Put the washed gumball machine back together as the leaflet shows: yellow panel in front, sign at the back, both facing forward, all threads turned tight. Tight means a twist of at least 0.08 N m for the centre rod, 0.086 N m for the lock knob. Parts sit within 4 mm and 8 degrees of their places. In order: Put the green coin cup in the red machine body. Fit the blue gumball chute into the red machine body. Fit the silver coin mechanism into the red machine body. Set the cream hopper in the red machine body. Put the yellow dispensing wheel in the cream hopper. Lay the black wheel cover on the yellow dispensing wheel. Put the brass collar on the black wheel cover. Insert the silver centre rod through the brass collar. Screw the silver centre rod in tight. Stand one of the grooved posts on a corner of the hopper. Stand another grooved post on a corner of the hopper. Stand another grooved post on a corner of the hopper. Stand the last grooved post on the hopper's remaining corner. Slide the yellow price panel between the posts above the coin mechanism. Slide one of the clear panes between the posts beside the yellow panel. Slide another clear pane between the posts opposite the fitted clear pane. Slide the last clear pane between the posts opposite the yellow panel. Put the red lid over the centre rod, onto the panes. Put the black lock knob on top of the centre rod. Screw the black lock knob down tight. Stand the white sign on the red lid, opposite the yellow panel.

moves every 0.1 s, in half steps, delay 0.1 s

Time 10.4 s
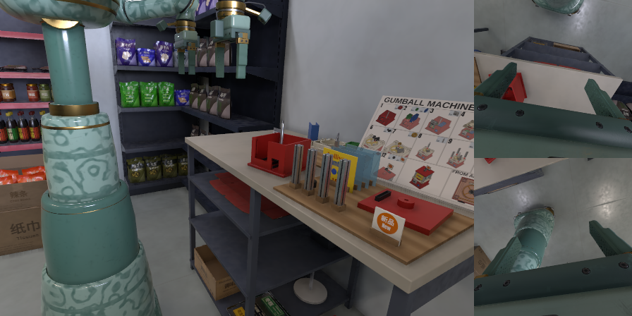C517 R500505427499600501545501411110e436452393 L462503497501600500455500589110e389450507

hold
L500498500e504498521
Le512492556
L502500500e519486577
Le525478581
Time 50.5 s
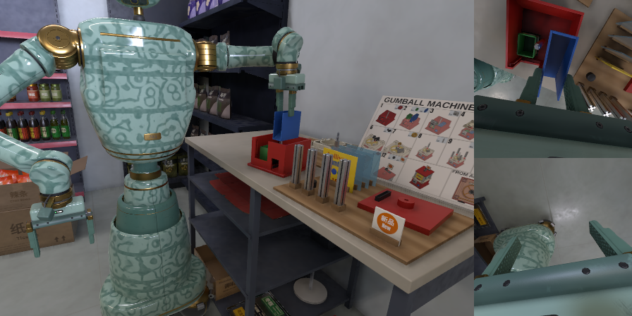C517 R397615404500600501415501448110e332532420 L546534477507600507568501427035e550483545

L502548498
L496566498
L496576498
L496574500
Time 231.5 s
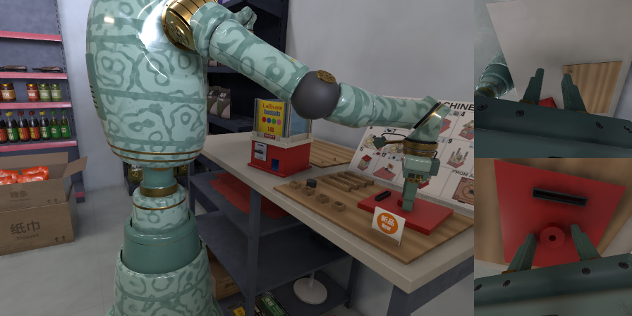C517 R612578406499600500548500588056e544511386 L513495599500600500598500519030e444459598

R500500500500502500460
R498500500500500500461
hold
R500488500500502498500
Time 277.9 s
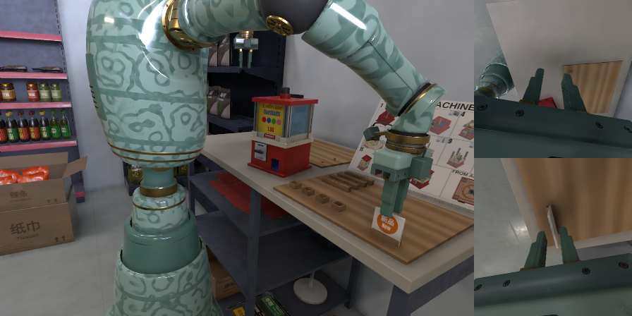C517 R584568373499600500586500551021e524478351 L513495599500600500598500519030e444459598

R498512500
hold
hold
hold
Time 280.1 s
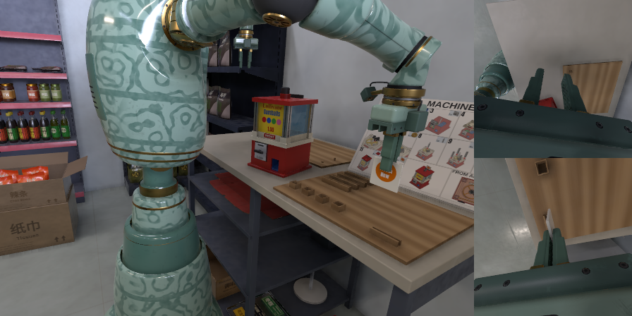C517 R584545386501600503585497553003e521475349 L513495599500600500598500519030e444459598

R500448603504494498500
R498454606506494501500
R496456606508496501500
R494456606508496499500
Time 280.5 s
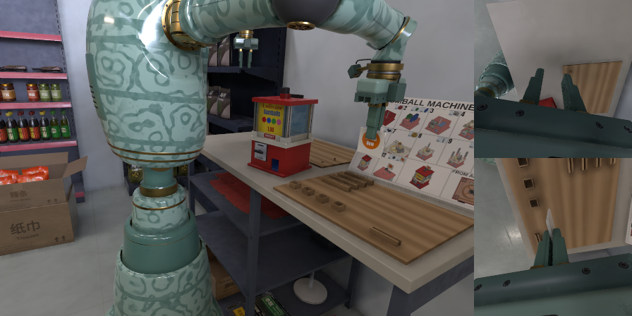C517 R584535408502600506582495556003e528475354 L513495599500600500598500519030e444459598

R490454606508496499500e546492540
R486454605508496501500e547484544
R482454607508494501500e547486550
R480456604508494501500e546488554
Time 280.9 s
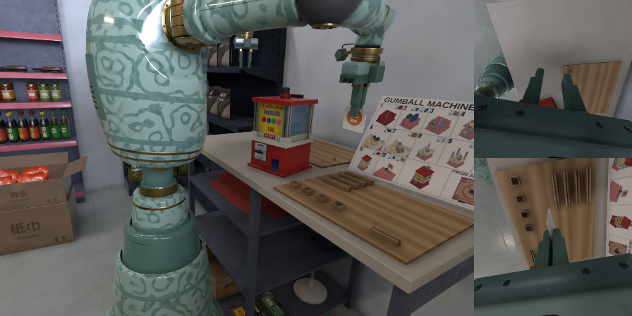C517 R582525430502599511581491558003e538474362 L513495599500600500598500519030e444459598

R476456604508496503500
R474454602506496503500
R472454601504494504500
R468456599504494504500
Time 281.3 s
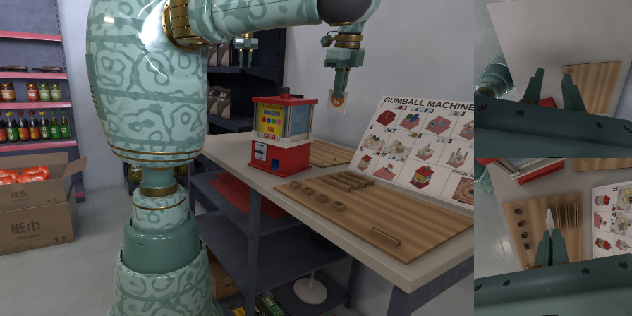C517 R576515452500599515579490561003e548470375 L513495599500600500598500519030e444459598

R466454599502496504500
R463454596500496504500
R461454596498494504500
R459456596496494504500
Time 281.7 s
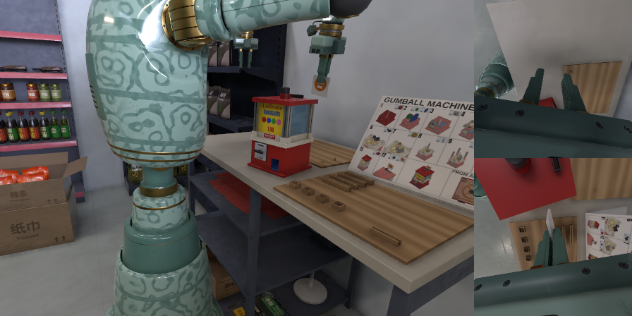C517 R569506473496599515577493564003e555464392 L513495599500600500598500519030e444459598

R459458596494496503500
R460476586494496503500
R463500576494496503500
R474522553494496501500
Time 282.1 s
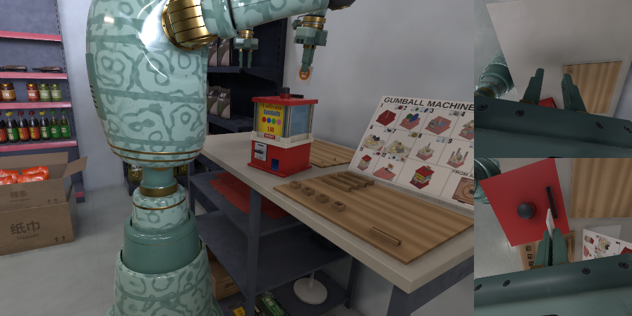C517 R560499493493599509575499567003e558456413 L513495599500600500598500519030e444459598

R487532527
R495528507500498500500
R498514500
hold
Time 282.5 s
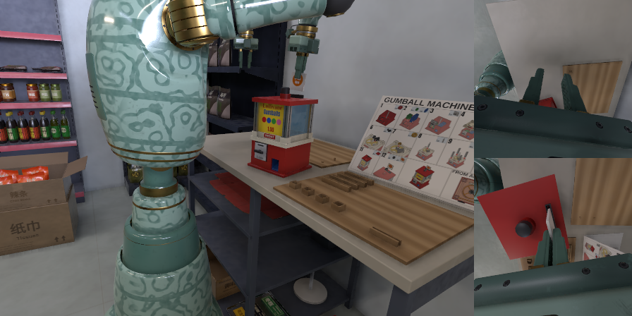C517 R558505498493599507573501568003e558458422 L513495599500600500598500519030e444459598

hold
R500500500
R498504500
R496508500500498500500
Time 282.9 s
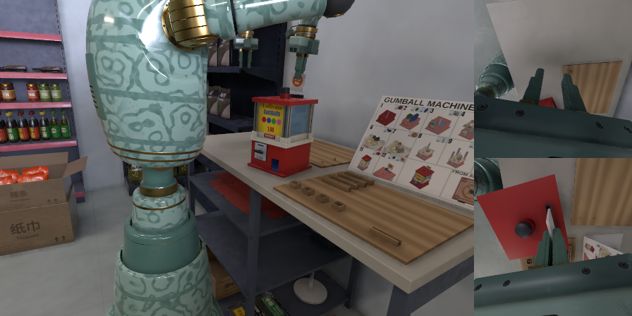C517 R558505498493599507573501568003e558458422 L513495599500600500598500519030e444459598

R494510501
R494508501
R496508500e500500498
R498508500e500500500
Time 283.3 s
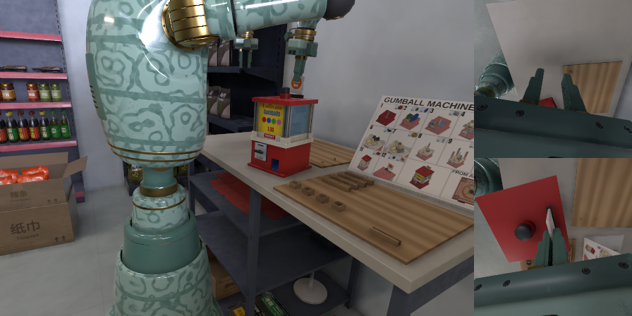C517 R557507499493599507573501569003e559460422 L513495599500600500598500519030e444459598

R500506498e500500498
R502504498500500498500
R500504498496500496500
R498504500493500493500
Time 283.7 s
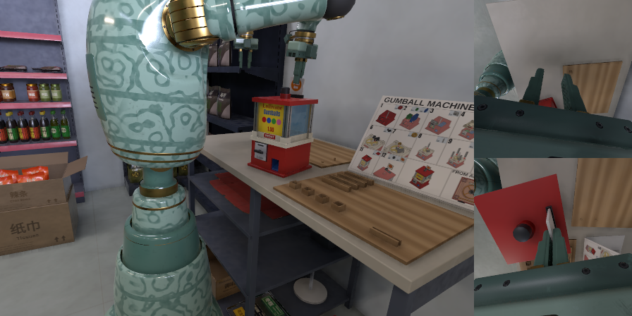C517 R557509498493600506573500569003e559460422 L513495599500600500598500519030e444460598

R498508502493500491500
R498510502495500493500
R498510502494500495500
R498506502496500496500
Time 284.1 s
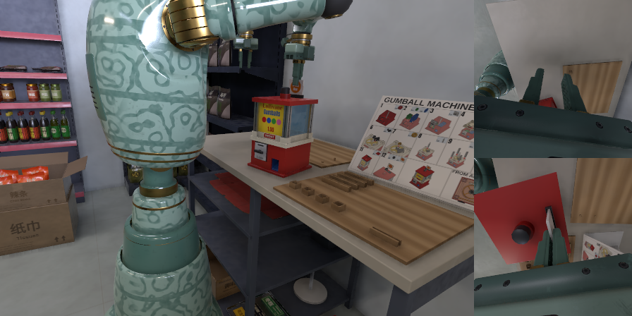C517 R557511499498600502573500569003e558458424 L513495599500600500598500519030e444459598

R500500500500500500500
R500498500
hold
hold
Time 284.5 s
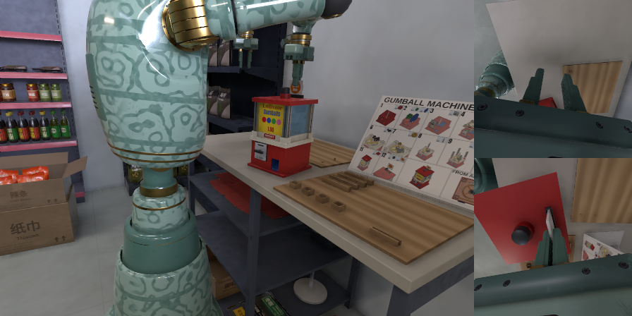C517 R556511499499600501573500569003e558458425 L513495599500600500598500519030e444459598

hold
hold
R500500498500500500515
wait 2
R498498500
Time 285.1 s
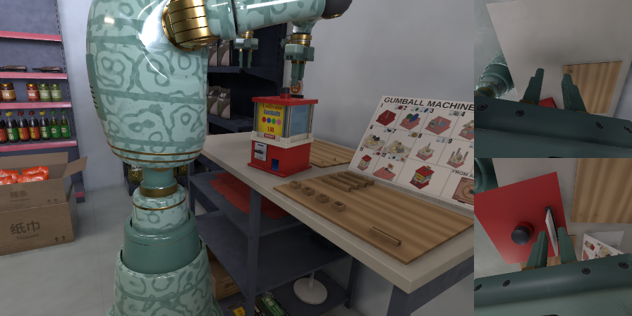C517 R557511499499600501573500569018e558458425 L513495599500600500598500519030e444459598

hold
R498488500
R500470500
R487456492
R464452480
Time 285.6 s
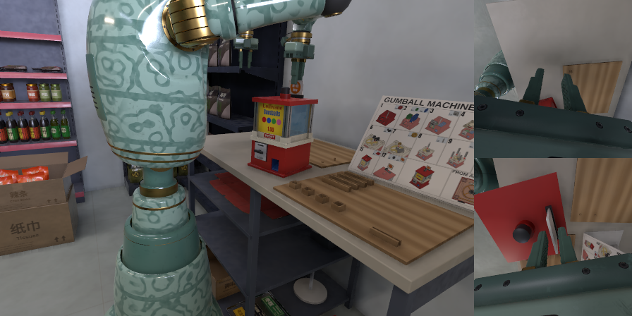C517 R557508499499600501573500569018e558457425 L513495599500600500598500519030e444459598

R441460467
R424468459
R420476457
R430482460
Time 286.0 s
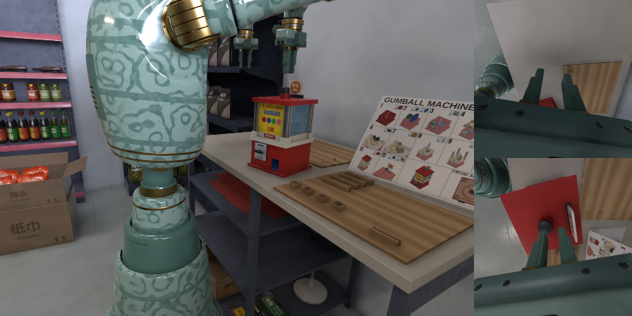C517 R546500493499600501573500569018e556449420 L513495599500600500598500519030e444459598

R445486470
R460490477
R473494487
hold
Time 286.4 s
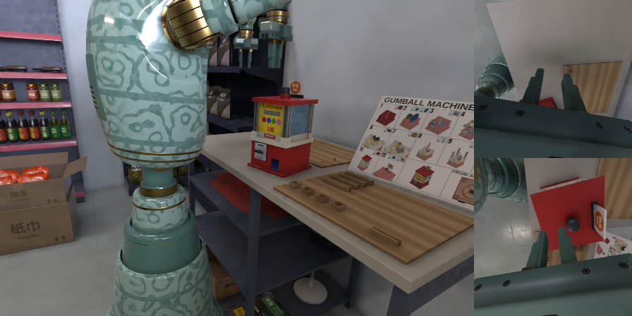C517 R534497486499600501573500569018e554444415 L513495599500600500598500519030e444459598

hold
hold
hold
hold
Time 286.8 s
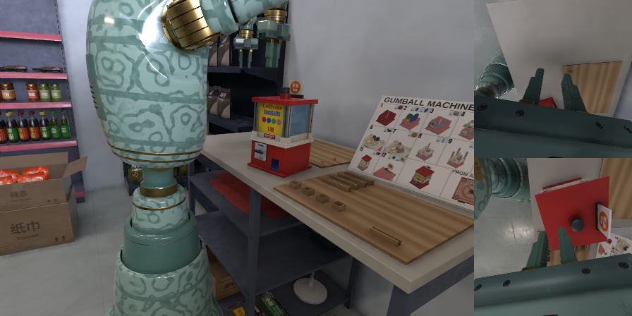C517 R533497486499600501573500569018e554444415 L513495599500600500598500519030e444459598

hold
hold
hold
hold
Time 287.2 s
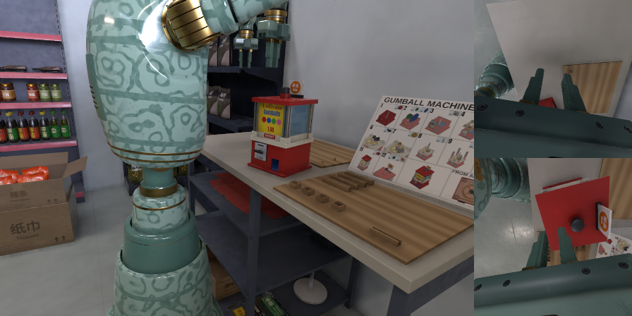C517 R533497485499600501573500569018e554444415 L513495599500600500598500519030e444459598

hold
hold
hold
hold
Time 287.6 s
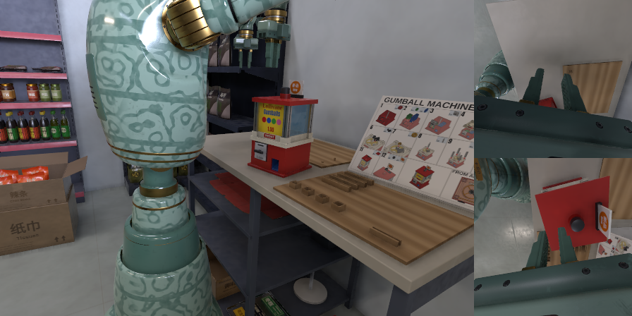C517 R533497485499600501573500569018e554444415 L513495599500600500598500519030e444459598

done
